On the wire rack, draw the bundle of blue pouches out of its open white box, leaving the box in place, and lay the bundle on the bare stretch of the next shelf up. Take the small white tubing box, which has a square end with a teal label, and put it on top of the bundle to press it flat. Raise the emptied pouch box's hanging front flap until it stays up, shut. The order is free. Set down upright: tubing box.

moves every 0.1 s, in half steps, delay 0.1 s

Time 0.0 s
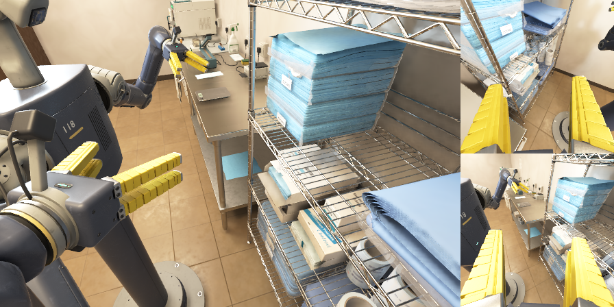C538 R459560322519526595598504480110e455629252 L460578482564540435433487427110e375625535

hold
Re485498485
Re463494461
Re447490445
Re441486441
Re438482441
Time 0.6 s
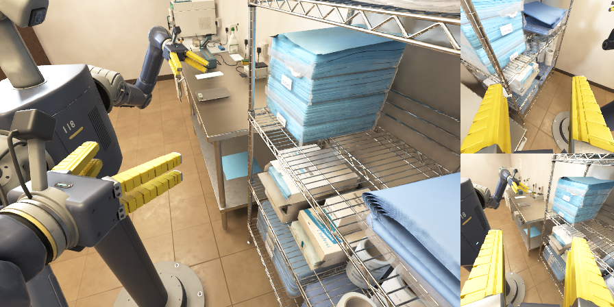C538 R459560322519526595598504480110e449628245 L460578482564540435433487427110e375625535

Re437478443
Re438474445
Re437470448
Re437464448
Re437460452
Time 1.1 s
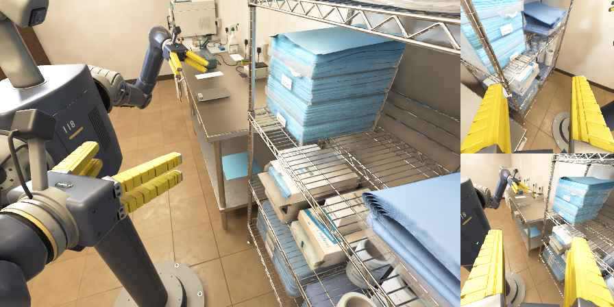C538 R459560322518526595598504480110e432621230 L460578482564540435433487427110e375625535

Re439458456
Re440454457
R502502499498500501500e444446460 L504500498501502502500
R510512497487498505500e467430465 L517504486502506512500
R518522495474498510500e494416472 L535510472504510523500
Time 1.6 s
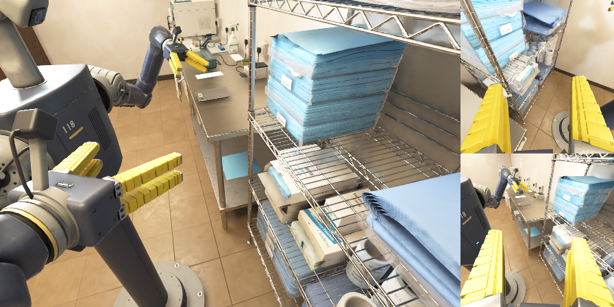C538 R460560322518528594598504480110e417609218 L460578482563541434433486427110e375624535

R525530491467496516500 L544516464504512528500
R524536489466496516500 L546518463502514529500
R527542487466496516500 L549522460500512530500
R529548486466496516500 L551526456497510529500
R530556484467494518500 L554536452493506529500
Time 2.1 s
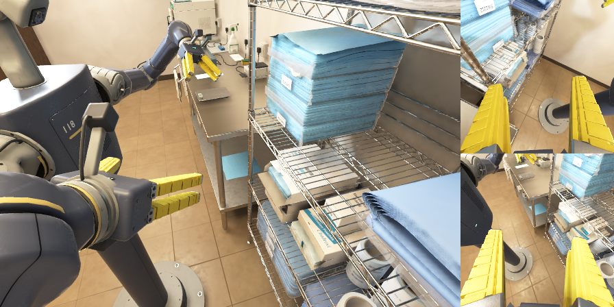C538 R466570319508556582597513482110e421591215 L472583472542557429430470435110e385603544

R531566481469492519500 L555544450488502527500
R530580472473492522500 L550554450480498522500
R527592467477492524500 L543558454476492518500
R521596463484492525500 L536560462473488513500
R516598462491496525500 L530558468473484508500e500500500
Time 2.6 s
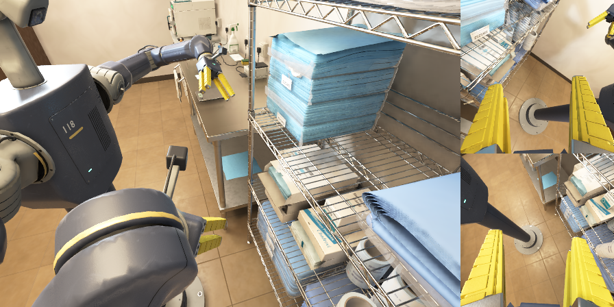C538 R474590312489574567595529485110e430590218 L485596459530553421440446441110e394583548

R510600465500502525500 L522556470473480505500
R505598472509506525500 L517556473474478503500
R506590485516512525500 L515556478474478503500
R507576496520518523500 L512554480476478502500
R510564506520524521500 L511552483477478504500
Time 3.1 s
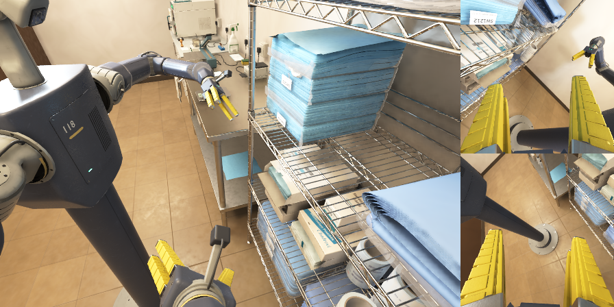C538 R476615305475564573584551484110e422597216 L490611452542535416453430447110e393588548

R513556511521526518500 L512554484477476504500
R515548519519528515500 L511554487479476503500
R520546523519528515500 L510554485480476504500
R522544527519528515500 L509552488480476504500
R523542530518530513500 L509554488480476504500
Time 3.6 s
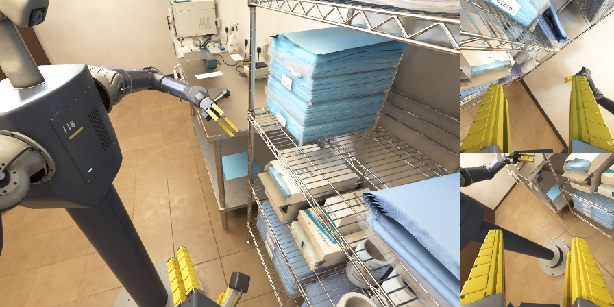C538 R480630310485545588570568477110e414605216 L493625448559520421466418454110e388605544

R524540532516532512500 L508556486479476503500
R525540534516532512500 L510556485479476503500
R526540536517532511500 L510556485480476504500
R526538538517534511500 L510556485480476504500
R527538540517534511500 L510556485481474506500
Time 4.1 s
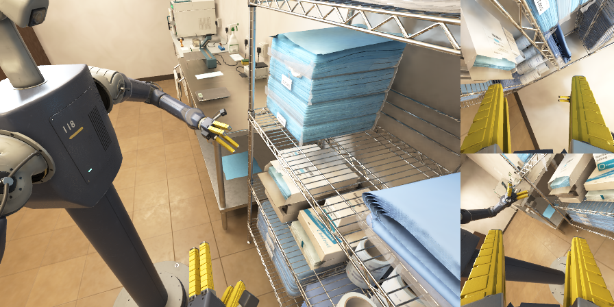C538 R487641319507530595554579471110e408617219 L496640444574508433478409465110e385621538

R527538540517532511500 L512554484482474505500
R528538544517532511500 L514556483482474505500
R529538545517532511500 L513556482483474507500
R529538548516534512500 L513554482486472508500
R529540548516534512500 L515552481486472508500
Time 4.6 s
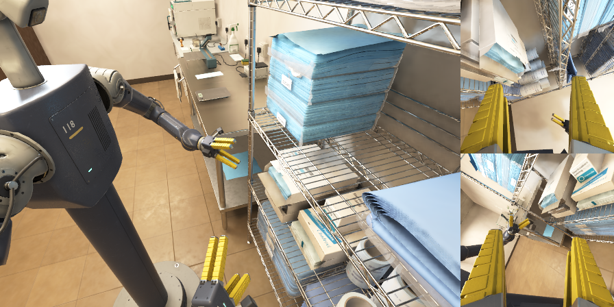C538 R495651330533516593536589472110e404632227 L499654439588502452490403477110e385638527

R529540553517532511500 L516552480487472509500
R530544554516532512500 L516550480490470510500
R533546557514532513500 L516550480490470510500
R534546561514532513500 L515548478491472512500
R533546564514532513500e566508525 L518546479492474514500
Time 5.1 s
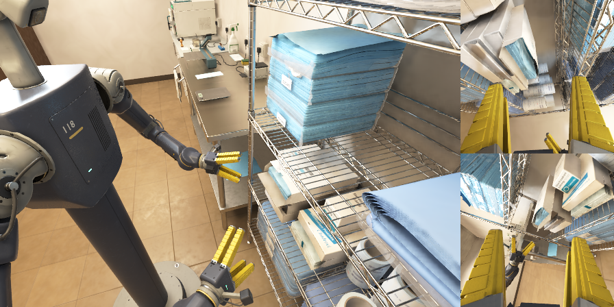C538 R503662344557509582518596478110e404647239 L503668434597506476503401487110e384657510

R534548561512530514500e577502528 L516542480492474514500
R535556560507530517500e578512542 L516542480492472514500
R536562567504530520500e569530563 L518544479493472515500
R537564571503530521500e561540578 L520542478493474517500
R538564573501530522500 L519540481493474517500
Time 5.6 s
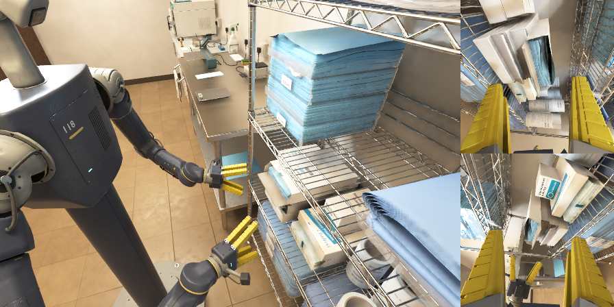C538 R513677362576512564498599485110e421653250 L508680428598518500518402497110e385671487

R540562574498530526500 L521540480493474517500
R539562575495528528500 L521540480494474519500
R538558573490526528500 L521538480495474521500
R533554569489524529500 L522536481495476521500
R523534547491516521500 L515526485497484515500
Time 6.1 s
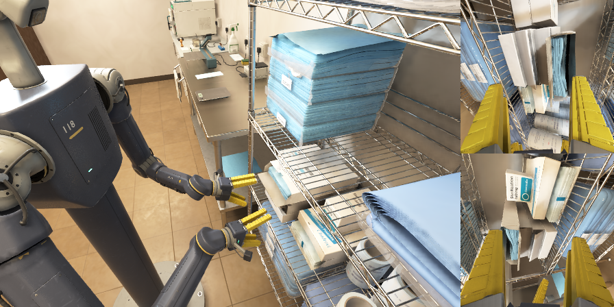C538 R523693381585532542471595485110e433664277 L514690422592534521533406508110e389681462

R508514519
hold
hold
hold
hold
R511502503 L537502505e535498506
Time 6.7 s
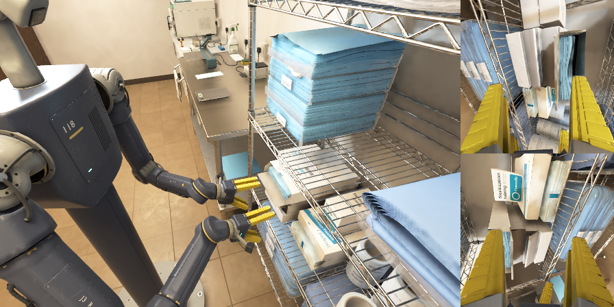C538 R525696385584539537464592484110e437666286 L515692421589539525538408510110e391682453

R519504506 L574504510e569494506
R523506508 L590504515e581492502
R517506507 L582502512e572490499
R510504506 L568500513498500501500e560490501
R504502500 L555500513
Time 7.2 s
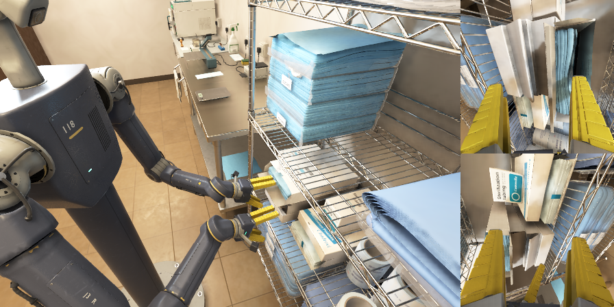C538 R529697387584539537464592484110e439666289 L534693424589539525537408510110e406681453

L546500514
R500500500 L541502512
L525510509
L508518502
L500516500
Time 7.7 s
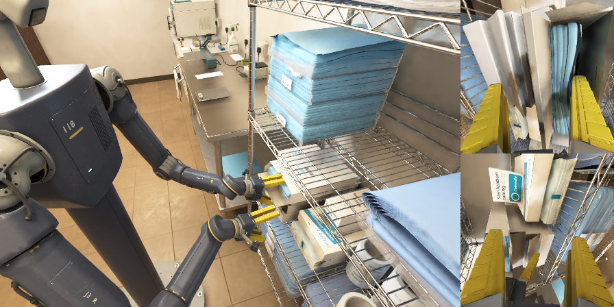C538 R529697387584539537464592484110e439665289 L544694427589539525537408511110e416678454

L495514498
L473512492
L448510485
L435508481
L436508483
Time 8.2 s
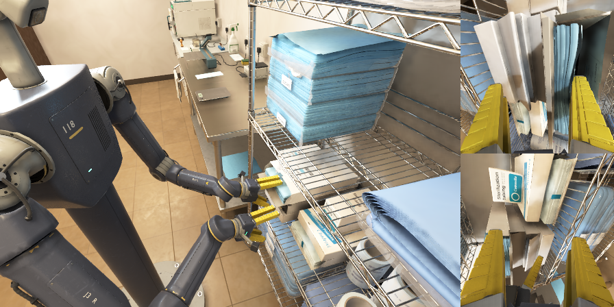C538 R529697387584539537464592484110e440665289 L538695425589539525537408511110e412679453

L437508480e449508498
L436506483
L437496493
L438486511502502499500
L451494543502506499500
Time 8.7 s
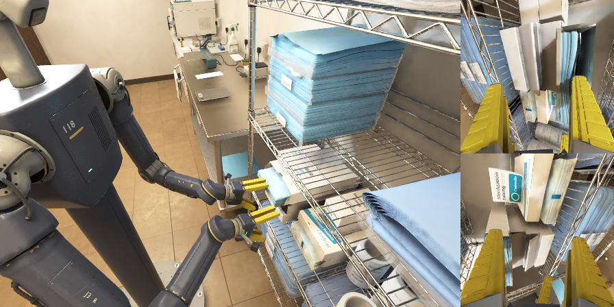C538 R529698387584539537464592484110e440665289 L522694422588539525538408511110e399682453

L465504574500510500500
L474512590500512500500
L476514593500512500500e469462622
L477514595500512500500
L478512589500512500500
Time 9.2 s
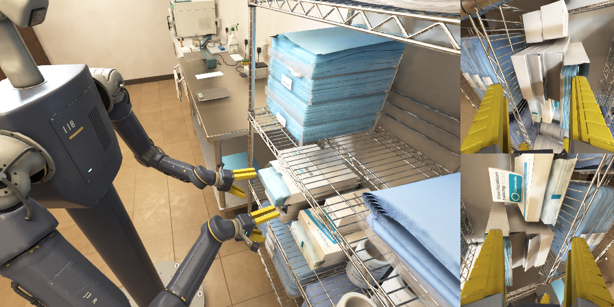C538 R529698387584539537464592484110e440665289 L513696443591539517538408507110e388676476

L485508556500508500500
hold
hold
hold
R519502506 L521502505
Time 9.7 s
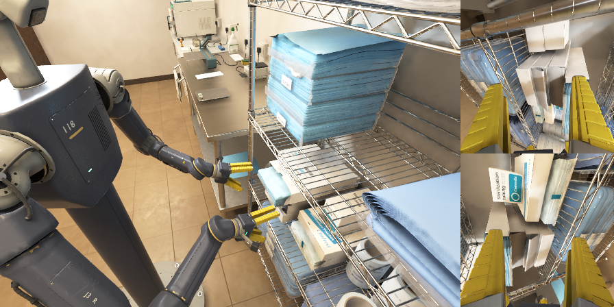C538 R529698387584539537464592484110e440665289 L511697452591539512539408505110e384669491

R539504513 L540504510
R550504516e537484525 L550506512
R544504517 L547504506
R521502530 L535502485
R499500539 L522500465
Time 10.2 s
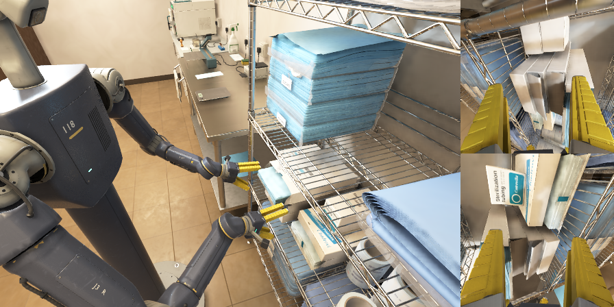C538 R539699391584539537465592484110e446663294 L521698454591539513538408505110e392670491

R491498530 L508498468
R493496517 L502498483
R493484515 L500486488
R493474513 L501476493
R496478509 L501480493
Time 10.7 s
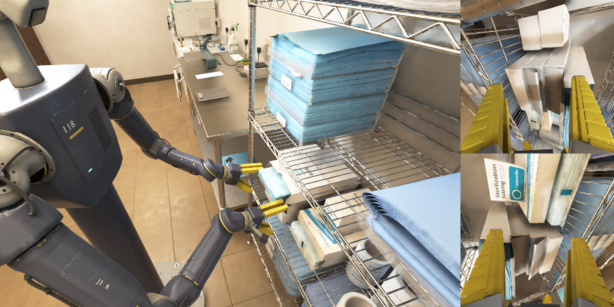C538 R539697394585539536463592486109e446664298 L523697450591539513538408508110e394672486

R492490507 L496490493
R472496499 L474496487
R448496492 L451498481
R434494488 L437496477e454500503
R439496488 L443498479
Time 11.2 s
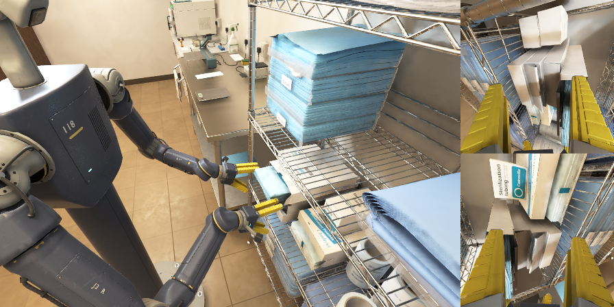C538 R531695393584539537463592485109e443665296 L516695448591539513539408507110e391672486

R460504494e480506484 L465506485
R485514497 L485514497
R505512484 L493512517
R510502465499496498500 L490502535504502498500
R514486463502486492500 L494482531504506486500
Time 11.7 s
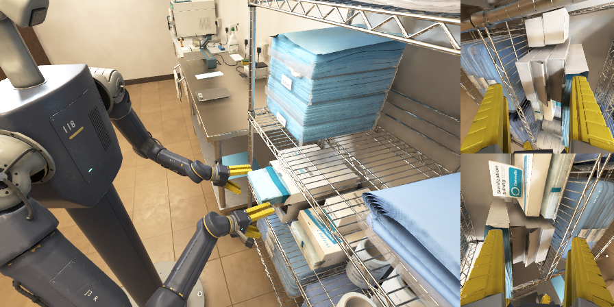C538 R526697389584539537464592485110e438667291 L509697448591539513538408506110e383671487

R515472473508474486500 L505464513503508473500
R517466481511468483500 L513456495503510469500
R519466485511466483500 L519456481503510469500
R521470493513466486500 L526460465503510471500
R528472501514466488500 L531466449503508476460
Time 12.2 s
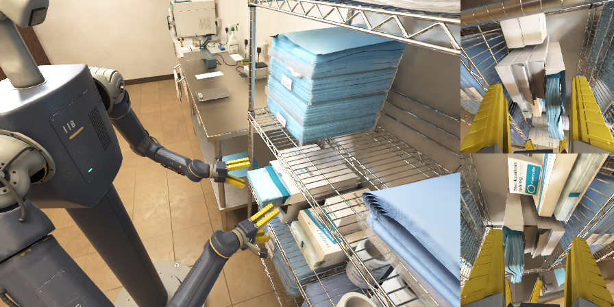C538 R530689383577525559480597485110e441659276 L512687448598516506516401501110e379670490

R531478511512464489500 L535472442501506481500
R535480518511464492500 L532480442500506487500e533520459
R537480521510462492500 L528488443e535516465
R538482523511462494500 L523496451e530514468
R539482522511462494500 L513498470
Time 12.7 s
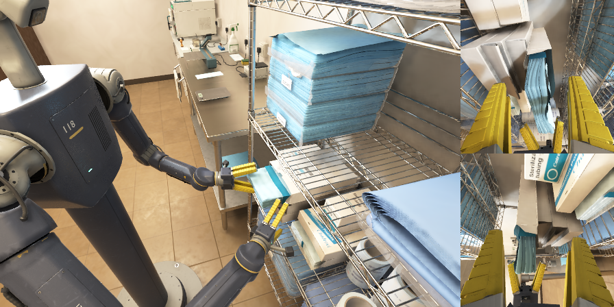C538 R539684387554512583493599491110e445658279 L520682433600504502504400500096e386676478

R538484525511464494500 L504500491500500500500
R539482526512464493500
R535482522511466494500
R521486514507478496500
L500500500
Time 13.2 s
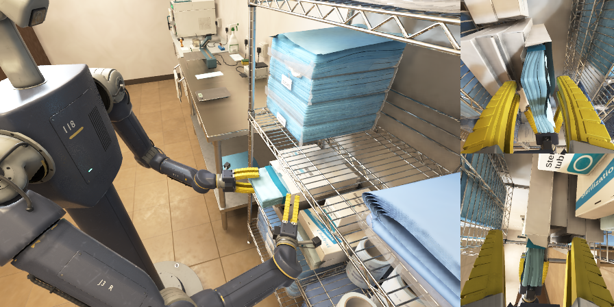C538 R550679393526500597500600500110e460653296 L521682431600504502504400500071e388677475

hold
hold
R508500527498500501470 L500500500500500500460
R514500554 L500500500500500500460
R518498570 L500500500500500500460
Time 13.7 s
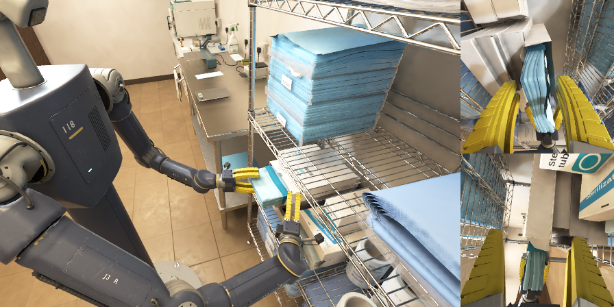C538 R551679396524500597500600500110e463651300 L521681431600504502504400500071e388677475

R516500562
R511500537 L500500500500500500460
R503502514 L501500502500500500460
L500500500500500500460
R500500500500500500478 L500500500500500500467
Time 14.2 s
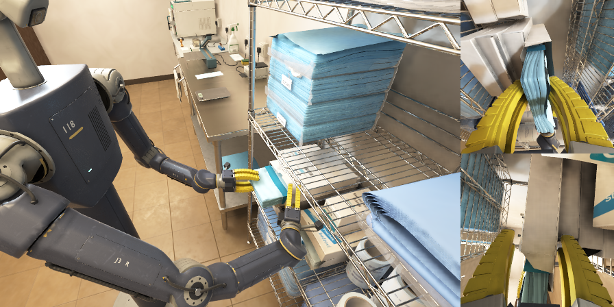C538 R553679407524500597500600500081e467649312 L521681431600503502503400500032e388677475

hold
hold
R500498500
L500496500
L497486499498500505500
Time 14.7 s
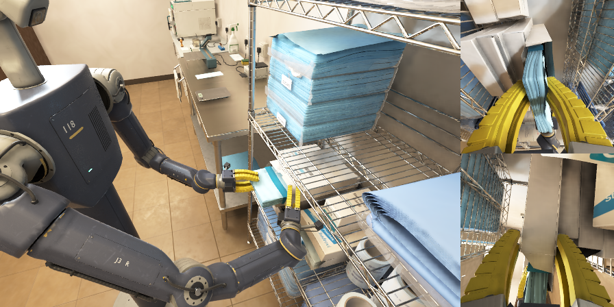C538 R553679407524500597500600500063e467649312 L521682431600504502504400500023e388677475

L489476497498500508500
L464478488498500508500
L438486482498500505500
L424490478499502503500
L424490478499502503500e440494503
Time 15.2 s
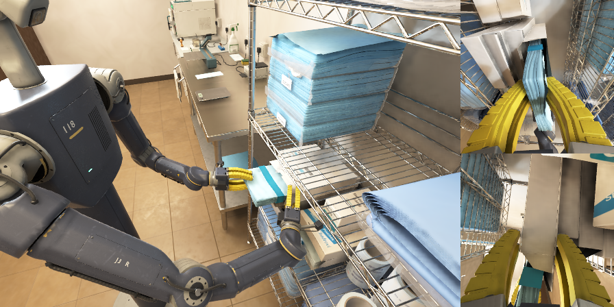C538 R553679407524500597500600500063e467649312 L512678428600510502510400502022e384676476

L424490478e441492500
L427490479499500503500e441492496
L431490478497500504500
R500500500500500500519 L439488481497502504500
L462492489499502503500
